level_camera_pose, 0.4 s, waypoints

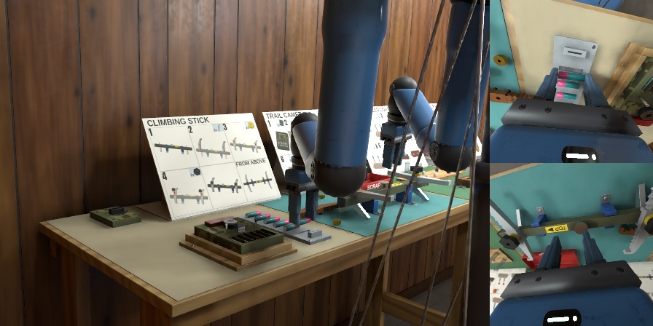R 450 262 1505, -2 98 18, -75 10 -66, 42. L 153 355 1219, 0 100 0, -75 0 -66, 50. Base. Camera 1226, 0 18 98, 100 -2 0
R613565626498598518425510434042 L538589555500600500425500434050 B500500500

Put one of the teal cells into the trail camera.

R613565626498598518424510435042 L531576547499600504450503413046 B501500500
